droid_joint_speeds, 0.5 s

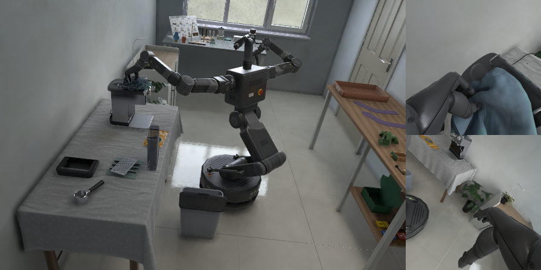R joints 80 105 -45 116 129 -83 -35, 302 -391 1044, 0 0 -100, 58 82 0, 96, tips 15 -12 123, 21 106 124, 4 106 125, -13 107 122, -28 104 102. L joints 15 99 14 71 75 -80 26, 399 714 1061, -1 0 -100, -70 -71 0, 4, tips 14 -30 125, 22 -49 125, 3 -50 127, -12 -48 122, -27 -88 110. Torso joints 208. Base. Camera -1278 1688 1887, 60 -60 -53, -66 -74 10

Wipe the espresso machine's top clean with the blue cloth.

[0.00, 0.00, 0.00, 0.00, 0.00, 0.00, 0.00, 0.00, 0.000, 0.000, 0.000, 0.000, 0.000, 0.000, 0.000, 0.000, 0.000, 0.000, 0.000, 0.000, 0.000, 0.000, 0.000, -0.74, 0.32, 0.20, -0.51, 0.52, 0.38, -0.21, 1.00, 0.000, 0.000, 0.000, 0.000, 0.000, 0.000, 0.000, 0.000, 0.000, 0.000, 0.000, 0.000, 0.000, 0.000, 0.000, 0.000, 0.000, 0.000, 0.000]
